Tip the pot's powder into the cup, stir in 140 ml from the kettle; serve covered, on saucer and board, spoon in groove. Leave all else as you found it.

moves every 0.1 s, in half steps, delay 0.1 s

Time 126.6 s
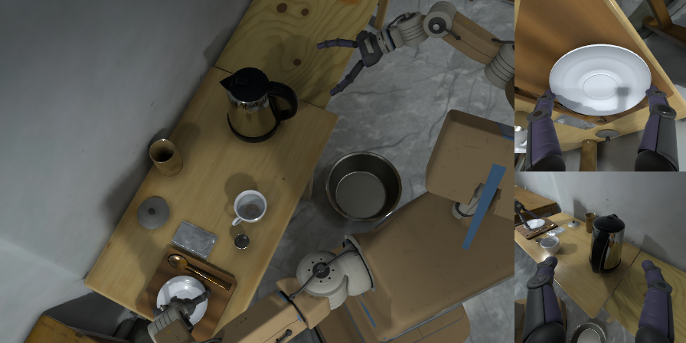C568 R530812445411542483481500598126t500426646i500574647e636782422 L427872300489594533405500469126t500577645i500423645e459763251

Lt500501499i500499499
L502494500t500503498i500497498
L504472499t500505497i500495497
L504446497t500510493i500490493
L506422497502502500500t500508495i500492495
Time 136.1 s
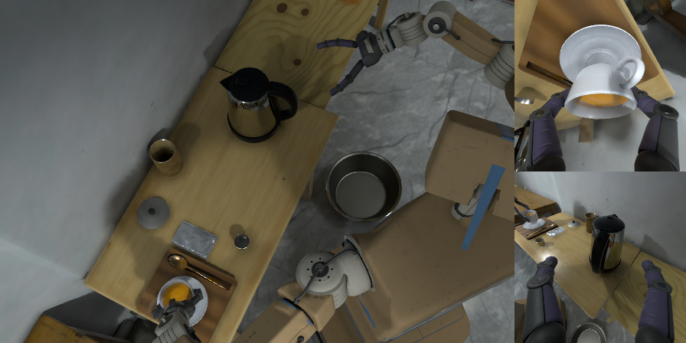C568 R530812445411542483481500598126t500426646i500574647e636782422 L427860300483588544407500464078t500548646i500454647e468757241

hold
hold
hold
hold
L502494500
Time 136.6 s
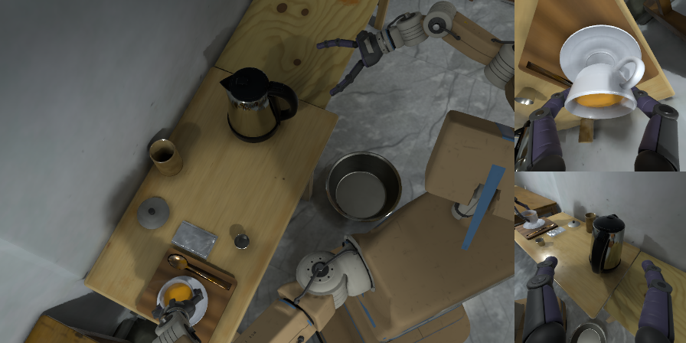C568 R530812445411542483481500598126t500426646i500574647e636782422 L427860300483588544407500464078t500548646i500454647e468757241

hold
hold
hold
L502504498
L502514498
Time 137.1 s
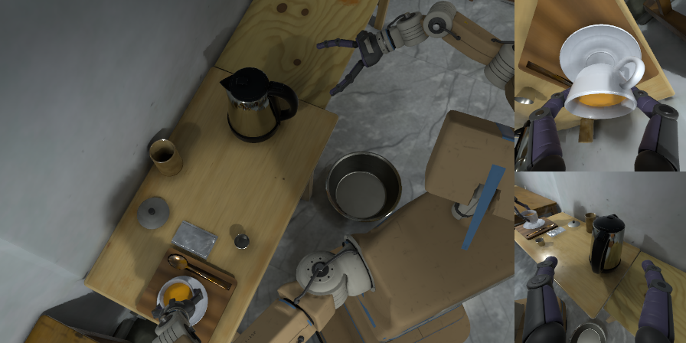C568 R530812445411542483481500598126t500426646i500574647e636782422 L427859300483588544407500464078t500548646i500454647e468757241

L502518498
L502514498500500500500
L502510498
L502506500
L502502500500500500500
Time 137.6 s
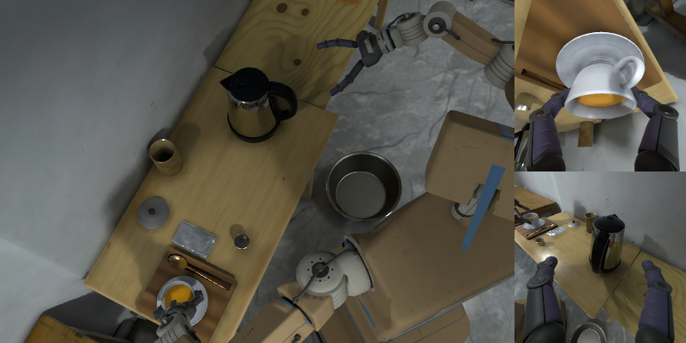C568 R530812445411542483481500598126t500426646i500574647e636782422 L427865300483588544407500464078t500548646i500454647e465760243

hold
hold
hold
hold
hold
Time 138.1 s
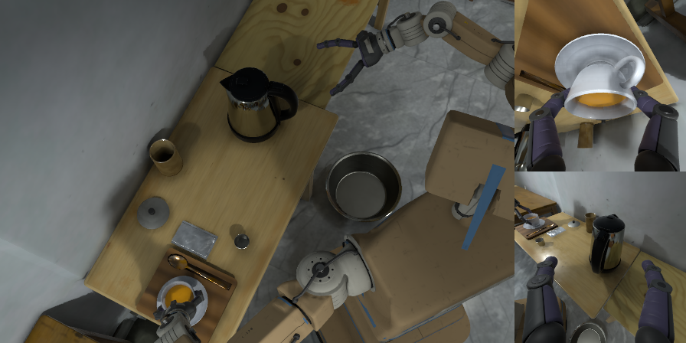C568 R530812445411542483481500598126t500426646i500574647e636782422 L427865300484588544407500464078t500548646i500454647e465760244

hold
hold
hold
hold
hold
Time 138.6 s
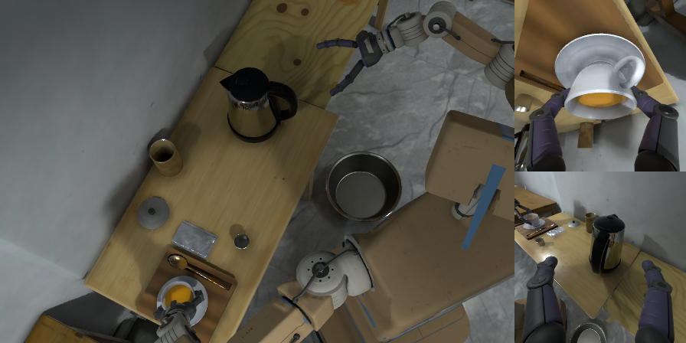C568 R530812445411542483481500598126t500426646i500574647e636782422 L427865300484588544407500464078t500548646i500454647e465760244

hold
hold
hold
hold
hold
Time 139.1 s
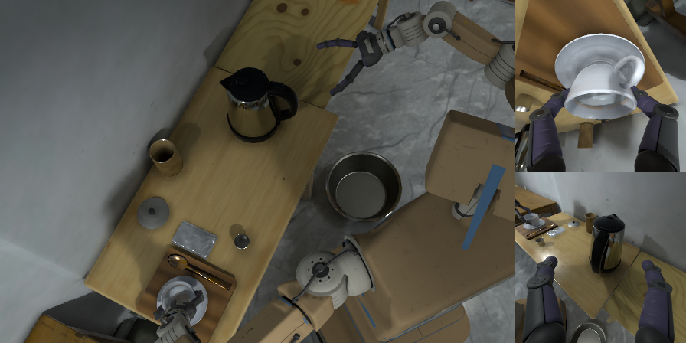C568 R530812445411542483481500598126t500426646i500574647e636782422 L427865300484588544407500464078t500548646i500454647e465760244

hold
Lt500487500i500522497
Lt500494500i500511499
Lt500501500i500499500
Lt500502500i500498500
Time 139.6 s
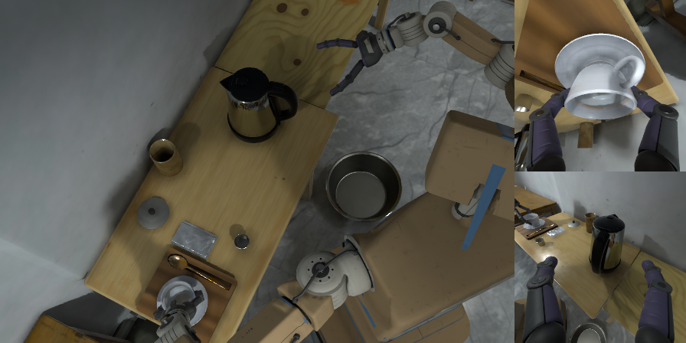C568 R530812445411542483481500598126t500426646i500574647e636782422 L427865300484588544407500464078t500548646i500454647e465760244

L504494499t500504500i500496500
L504476497t500511500i500488500
L503452495t500517500i500484500
L503432495t500512500i500488500
L502422500t500505500
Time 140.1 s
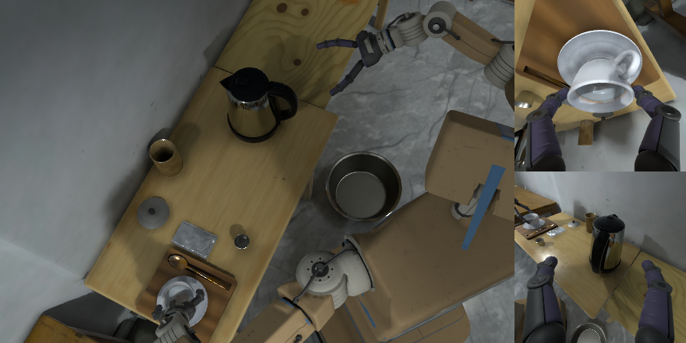C568 R530812445411542483481500598126t500426646i500574647e636782422 L427861299483588544407500464102t500561646i500442647e467757241

L492428524502498500500t500499500e511486492
L481444550504498501500
L472472575506496501500
L466496588507496503500
L463504593507494505500
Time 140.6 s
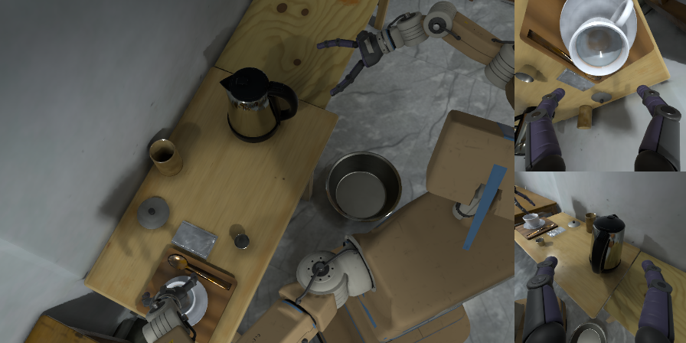C568 R531812445411542483481500598126t500426646i500574647e636782422 L423846309482587546407501462112t500565646i500436647e468755241

L465506594507494505500
L467506592507494503500
L465504592507494503500
L465504592505494505500
L463506595505494505500
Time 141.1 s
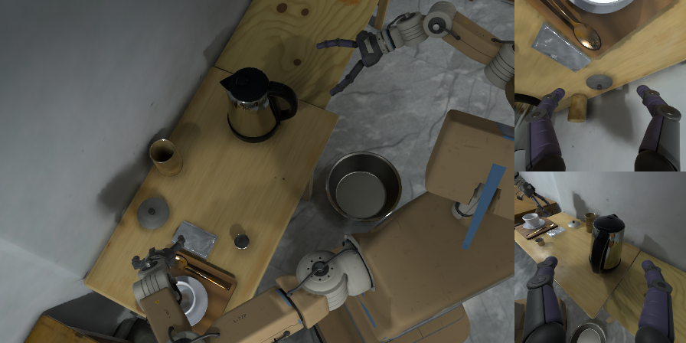C568 R530812445411542483481500598126t500426646i500574647e636782422 L413848334478584550409501458112t500565646i500436647e455761258

L465506592507494505500
L466506590507494505500
L475504570505496503500
L483500548503498504500
L492498524
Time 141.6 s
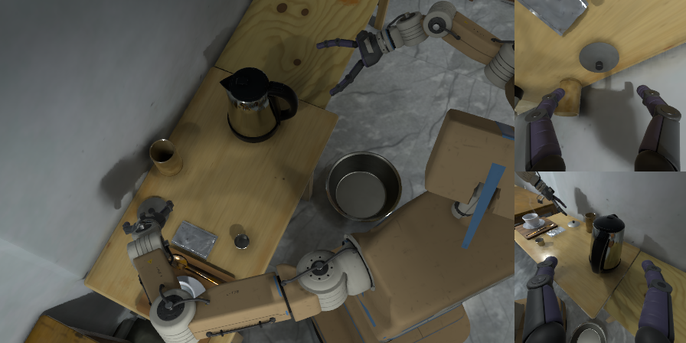C568 R530813445411542483481500598126t500426646i500574647e636782422 L404851358474581553411501454112t500565646i500436647e448768278

hold
L502496500
hold
L502500500t500493500i500505500
L502516502t500487500i500511500
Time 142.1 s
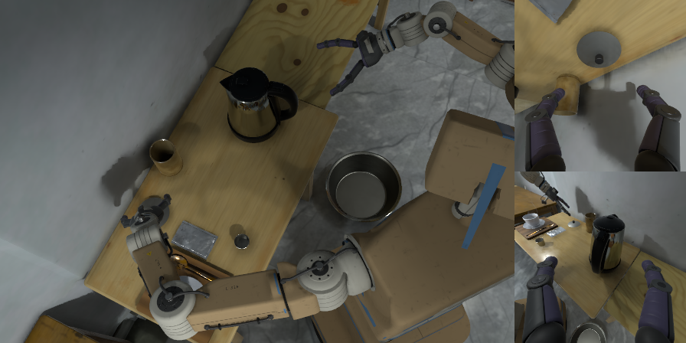C568 R531812445411542483481500598126t500426646i500574647e636782422 L402851361472580553411500453112t500565646i500436647e447769281

L501536506i500511500e497512529
L498550509t500493500i500511500
L496556511502498502500t500496500i500511500
L498558509t500496500i500511500
L500550508t500494500i500511500
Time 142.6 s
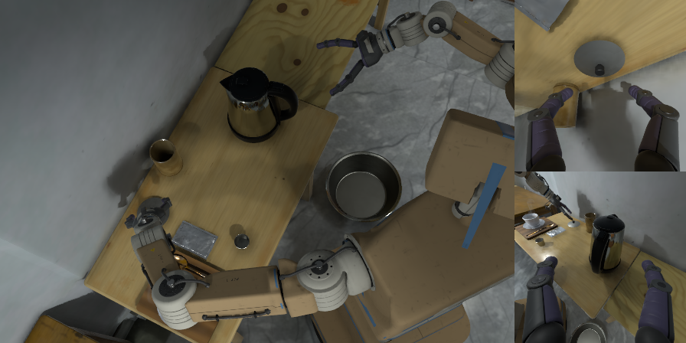C568 R530813445411542483481500598126t500426646i500574647e636782422 L401862363472580553412500453084t500551646i500451647e447773287

L500540508t500492500i500512500
L499530506t500492500i500512500
L503514504t500492500i500512500
L504502499t500489500i500505500
Lt500488500i500506500
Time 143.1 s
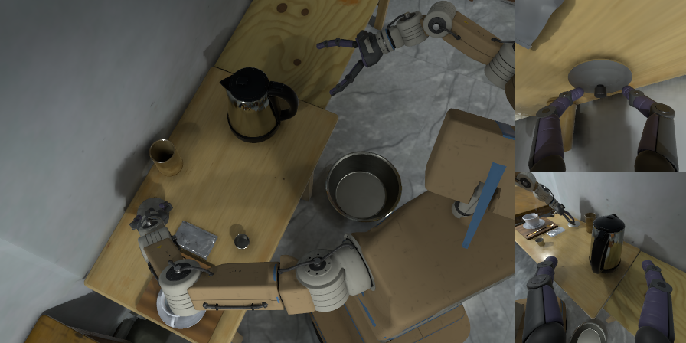C568 R530812445411542483481500598126t500426646i500574647e636782422 L401873366472580553412500453053t500539646i500470647e448780294

Lt500492500i500501499
Lt500495499i500513497
Lt500489497i500523493
hold
Lt500491498i500515496
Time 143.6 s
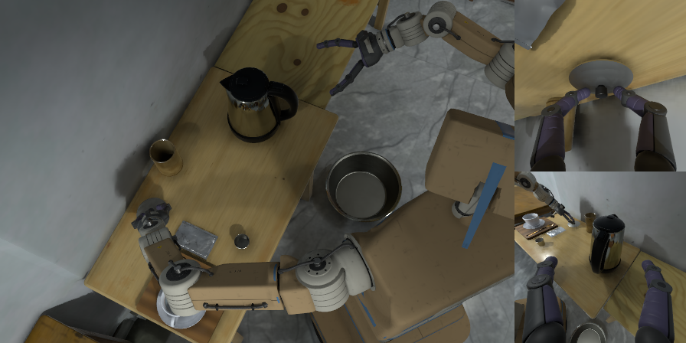C568 R530812445411542483481500598126t500426646i500574647e636782422 L400873365472580553412500453028t500526645i500482644e448780294

Lt500493499i500510498
Lt500492498i500510498
L502492500t500491498i500510497
L502482500t500490497i500512496
L502474498
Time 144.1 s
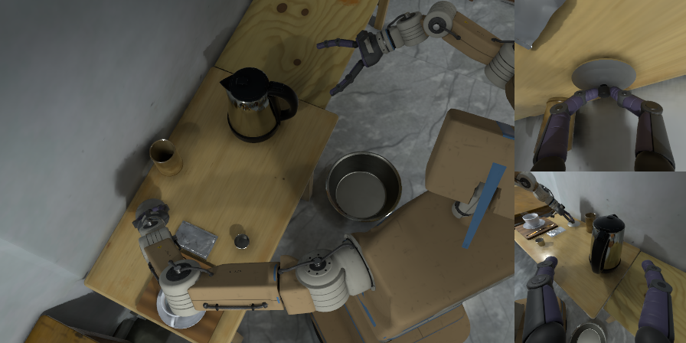C568 R530812445411542483481500598126t500426646i500574647e636782422 L401872365472580553412500453014t500521644i500491643e448780294

L502470498t500490497i500513495
L502472498i500514494
hold
L502492498
hold
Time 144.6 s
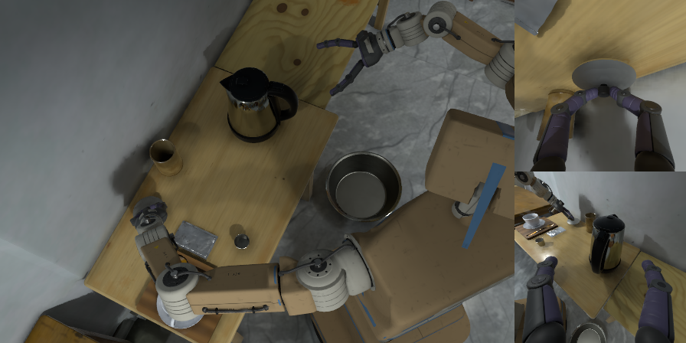C568 R530812445411542483481500598126t500426646i500574647e636782422 L400867365471580553412500453013t500521645i500491644e447777291

hold
L504472499
L504448499
L504432497
L503426493500502500500
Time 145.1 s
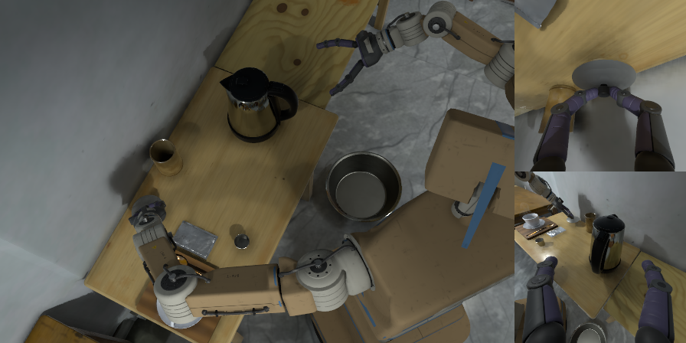C568 R530812445411542483481500598126t500426646i500574647e636782422 L400862365471580553412500453013t500521645i500491644e447774289

L510428478498506500500
L521436459500508498500
L529458437500512498500
L536478422500514500500
L539490415500516500500
